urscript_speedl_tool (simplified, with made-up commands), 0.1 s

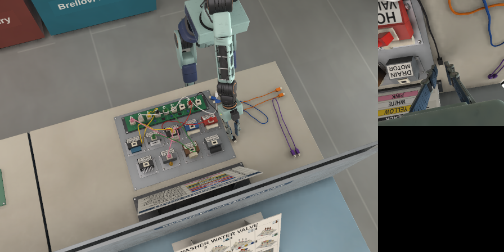R 262 1498 559, 22 90 -39, 88 -1 47, 24. Base. Camera 1550, 3 93 37, 100 -3 0

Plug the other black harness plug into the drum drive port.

speedl(in_tool([0.000, -0.001, 0.016, 0.03, 0.01, 0.07]), a=5)
rq_move(211)
set_base([0.000, 0.000, 0.00])
